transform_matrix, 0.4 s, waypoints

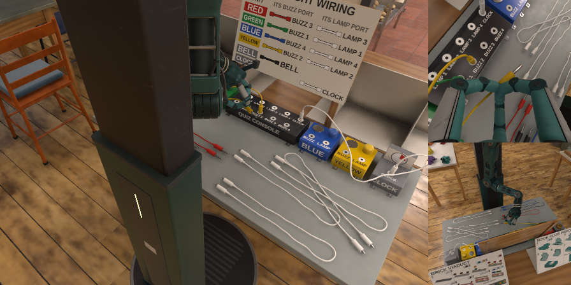R 325 16 115, 10 -50 -86, -99 -8 -7, 0, tips 0 -9 137, 5 3 133, -8 5 138. Base. Camera -417 -411 781, 57 43 -70, 60 -80 1
matrix: 0.032 -0.995 0.095 0.325 -0.862 -0.076 -0.502 0.016 0.506 -0.066 -0.860 0.115; gripper: 0.000; thumb: 0.000 -0.009 0.137; index: 0.005 0.003 0.133; middle: -0.008 0.005 0.138
base: 0.000 0.000 0.000

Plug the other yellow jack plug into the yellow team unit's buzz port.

matrix: -0.396 -0.908 0.134 0.367 -0.834 0.295 -0.467 -0.057 0.385 -0.297 -0.874 0.139; gripper: 0.010; thumb: 0.000 0.010 0.121; index: -0.011 -0.006 0.117; middle: 0.016 -0.009 0.113
